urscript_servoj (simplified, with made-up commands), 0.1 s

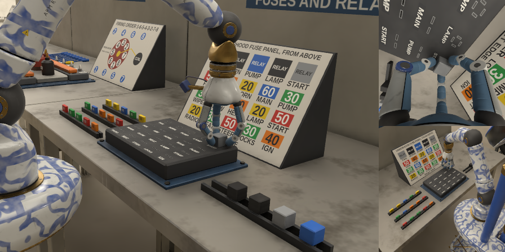R joints 13 26 -8 98 5 56 -21, 508 -146 943, 2 1 -100, 100 -1 2, 31, tips 0 -22 145, 23 11 146, -21 11 146. Torso joints 495. Base. Camera -113 -846 1258, 58 76 -29, 80 -60 3
servoj([0.2185, 0.4497, -0.1325, 1.7125, 0.0853, 0.9705, -0.3737])
rq_move(199)
set_thumb([0.000, -0.022, 0.145])
set_index([0.023, 0.011, 0.146])
set_middle([-0.021, 0.011, 0.146])
set_torso([0.495])
set_base([0.000, 0.000, 0.0000])

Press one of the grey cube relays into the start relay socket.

servoj([0.2184, 0.4380, -0.1338, 1.6998, 0.0829, 0.9945, -0.3725])
rq_move(189)
set_thumb([0.000, -0.025, 0.145])
set_index([0.025, 0.012, 0.146])
set_middle([-0.024, 0.012, 0.146])
